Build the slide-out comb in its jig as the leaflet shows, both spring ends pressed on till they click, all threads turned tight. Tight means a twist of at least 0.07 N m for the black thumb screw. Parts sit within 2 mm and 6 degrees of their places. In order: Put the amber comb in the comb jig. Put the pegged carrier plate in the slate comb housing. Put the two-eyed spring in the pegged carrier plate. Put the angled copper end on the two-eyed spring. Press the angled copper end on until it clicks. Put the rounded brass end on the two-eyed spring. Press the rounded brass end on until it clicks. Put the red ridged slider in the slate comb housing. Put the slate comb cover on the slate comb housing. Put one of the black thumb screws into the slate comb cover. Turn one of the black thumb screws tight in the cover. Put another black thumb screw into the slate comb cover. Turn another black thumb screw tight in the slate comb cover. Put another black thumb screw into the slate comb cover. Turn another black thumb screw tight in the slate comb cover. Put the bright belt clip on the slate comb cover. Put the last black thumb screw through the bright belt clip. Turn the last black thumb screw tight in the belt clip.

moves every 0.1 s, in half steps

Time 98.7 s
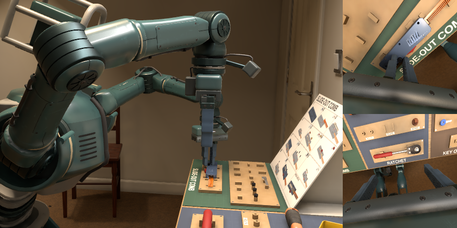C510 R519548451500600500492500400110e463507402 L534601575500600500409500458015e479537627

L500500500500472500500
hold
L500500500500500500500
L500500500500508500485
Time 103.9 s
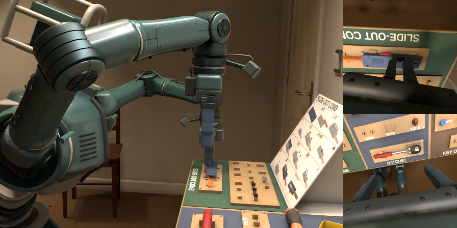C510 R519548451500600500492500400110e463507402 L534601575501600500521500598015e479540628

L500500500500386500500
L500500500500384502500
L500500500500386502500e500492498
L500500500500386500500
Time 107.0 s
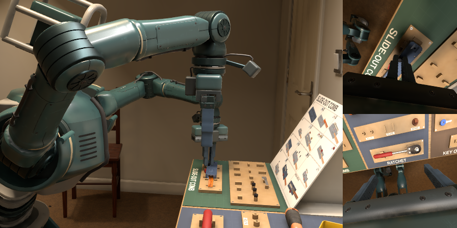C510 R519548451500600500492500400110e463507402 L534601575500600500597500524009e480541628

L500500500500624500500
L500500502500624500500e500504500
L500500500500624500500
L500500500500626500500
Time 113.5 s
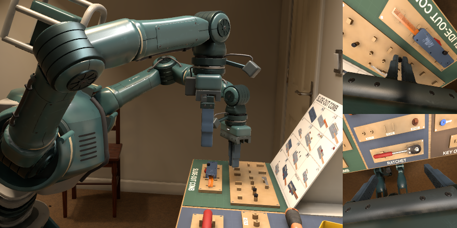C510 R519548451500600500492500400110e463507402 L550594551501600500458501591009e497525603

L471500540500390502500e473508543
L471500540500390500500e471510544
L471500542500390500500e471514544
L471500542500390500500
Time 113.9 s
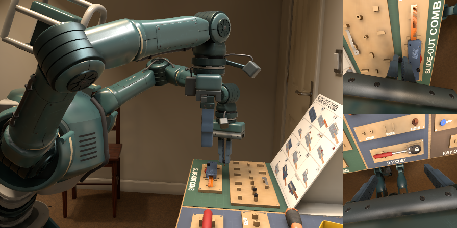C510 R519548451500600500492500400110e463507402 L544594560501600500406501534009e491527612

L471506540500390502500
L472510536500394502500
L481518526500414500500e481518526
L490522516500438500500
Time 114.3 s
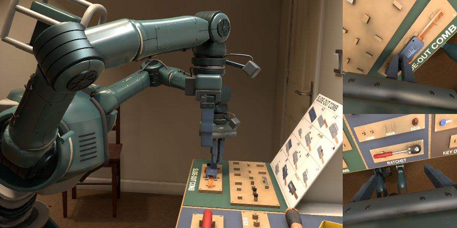C510 R519548451500600500492500400110e463507402 L540596566501600499404501472009e485529619

L496516507500466500500
L498506501
hold
hold
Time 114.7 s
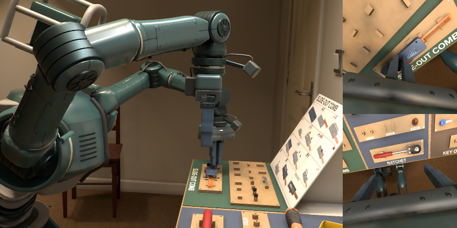C510 R519548451500600500492500400110e463507402 L539598567501600500409501458009e485531620

L500504500
L500506500
L500506500
L502504500
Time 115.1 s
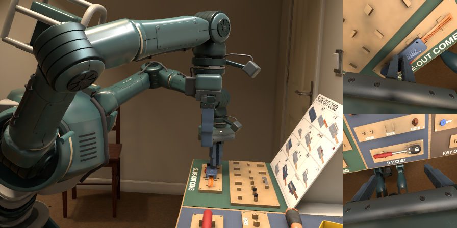C510 R519548451500600500492500400110e463507402 L539599567501600499409501458009e485531620

hold
L500502500
hold
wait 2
L500504500
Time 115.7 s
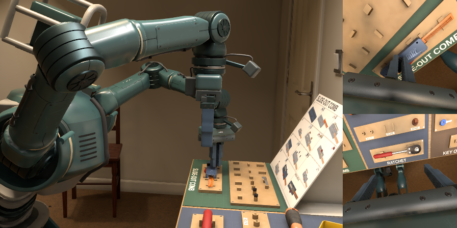C510 R519548451500600500492500400110e463507402 L539599567501600500409501458009e485531620

L500508500
hold
hold
L500502500502548500500
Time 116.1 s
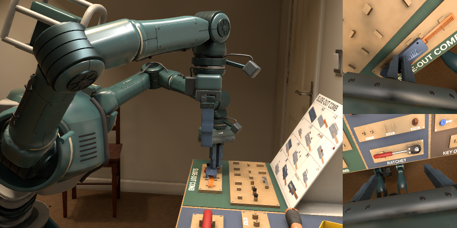C510 R519548451500600500492500400110e463507402 L539600567501600500408501461009e485531620

L500502500500598500500
L500502500500622500500e501510504
L500502502500624500500
L500502502500622500500
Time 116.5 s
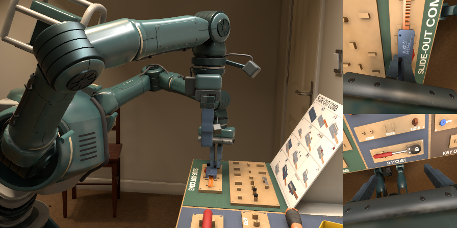C510 R519548451500600500492500400110e463507402 L539600567500600500410501544009e486534621

L500502502500622500500e499510504
L500502500500622500500
L500502500500624500500
L500502500500624500500e501508502
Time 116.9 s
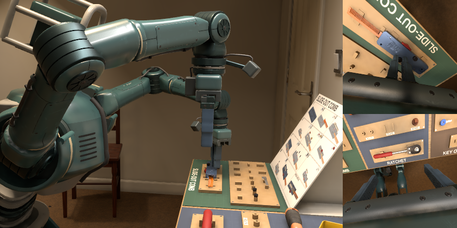C510 R519548451500600500492500400110e463507402 L539600567500600500477501597009e486536621

L500502500500622498500
L500502500500622498500
L500502500500624500500e500506502
L500502500500624500500
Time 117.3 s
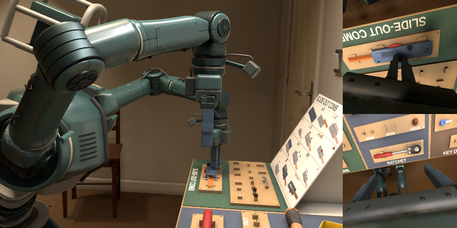C510 R519548451500600500492500400110e463507402 L539600567500600500561500579009e486538622

L500502500500624500500
L500502500500622500500e502508500
L500502500500622500500
L500502500500624500500
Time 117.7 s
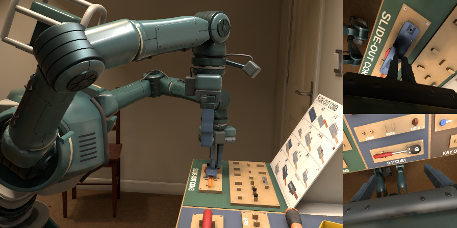C510 R519548451500600500492500400110e463507402 L539600567500600499600500503009e486539622

L500502500500624500500e502506500
L500502500500622498500
L500502500500622498500
L500502500500624500500e502504499
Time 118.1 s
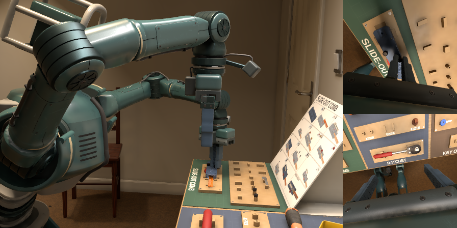C510 R519548451500600500492500400110e463507402 L539600567500600499566499425009e486541623

L500502500500624500500
L500502500500622500500
L500502500500622500500e500506502
L500502500500624500500
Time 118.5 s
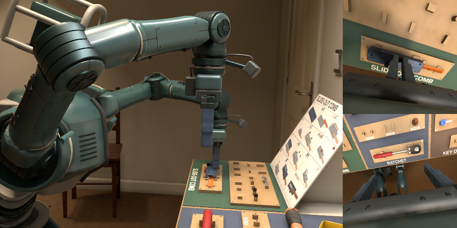C510 R519548450500600500492500400110e463507402 L539600567500600500484500401009e487542623

L500502502500616498500
L500502502500574500500e497502503
L500502502500530500500
hold
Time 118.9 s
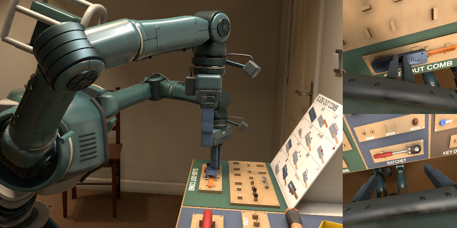C510 R519548451500600500492500400110e463507402 L539600567500600500442500418009e487543623

hold
L500502500500448500510
L500502500500400500506e498496501
L500502500500378500500
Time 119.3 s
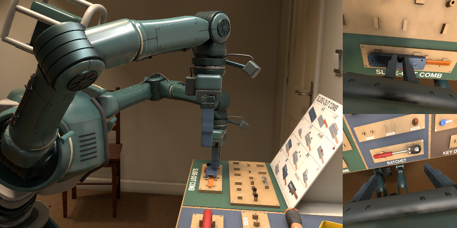C510 R519548451500600500492500400110e463507402 L539601568500600500473500404015e487543623

L500498500500376500500e498490500
L500498500500376500500
L500498500500376498500
L500500500500376500500e498492500
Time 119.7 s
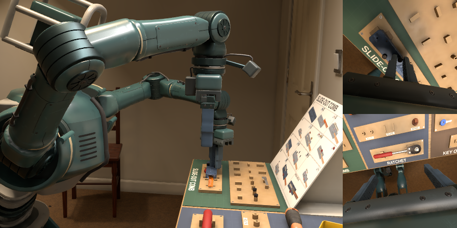C510 R519548451500600500492500400110e463507402 L539601567501600500566499425015e486541623

L500500500500376500500
L502500499500376500500
L500502498500378500500e500494498
L500500500500376500500
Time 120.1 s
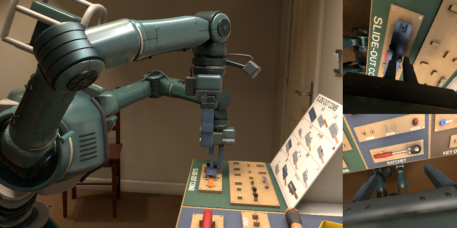C510 R519548451500600500492500400110e463507402 L539601567500600500600500504015e486540622

L500500500500376500500e499488498
L500500500500376500500
L500500500500376500500
L500500500498376500500e496490501
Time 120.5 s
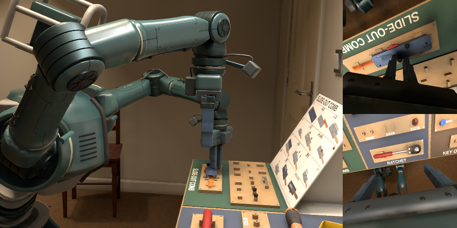C510 R519548451500600500492500400110e463507402 L539601567500600500559500581015e486539622

L500500500498378500500
L500498500500376500500
L500500500500376502500e501490496
L500500500500376500500
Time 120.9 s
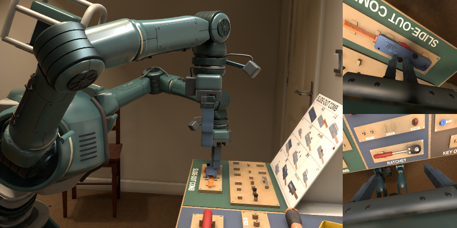C510 R519548451500600500492500400110e463507402 L539601568500600500475500597015e486536621

L500500500500376500500
L498500500500376500500e499492498
L500500500500376500500
L500500500500378500500e499488496
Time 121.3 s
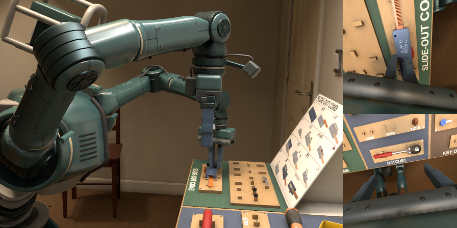C510 R519548451500600500492500400110e463507402 L539600567501600500409500541015e486535621

L500502500500378500500
L500500500500376500500e497482495
L500500500498384500500
L500498500498426500500
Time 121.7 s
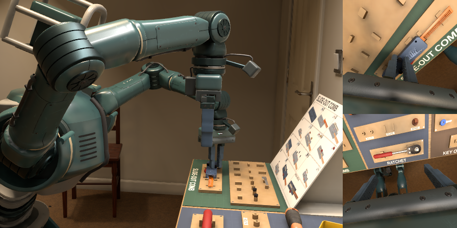C510 R519548451500600500492500400110e463507402 L539601568501600500408500460015e485532620

L500500500500470500500
hold
hold
L500500500500552500485
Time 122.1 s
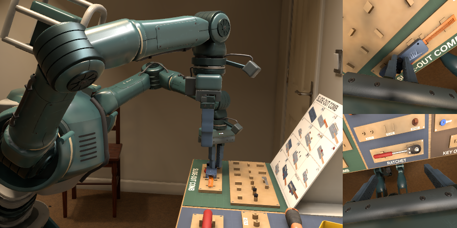C510 R519548451500600500492500400110e463507402 L539601567501600500409500458015e485532620

L500500500500600500500e501508502
L500500500500622500500
L500500500500622500500
L500500500500624500500e501510502
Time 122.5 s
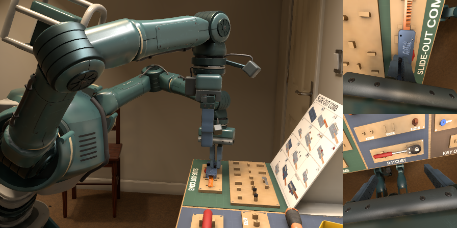C510 R519548451500600500492500400110e463507402 L539601567500600500409500542009e486534621

L500500500500624500500
L500500500500624500500
L500500500500624500500e501510502
L500500500500624500500
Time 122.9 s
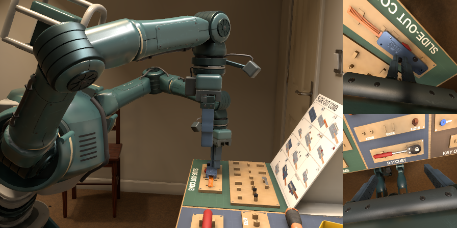C510 R519548451500600500492500400110e463507402 L539601567500600500475500597009e486536621

L500500500500624500500e500504502
L500500500500624498500
L500500500500624498500
L500500500500624500500e500506502
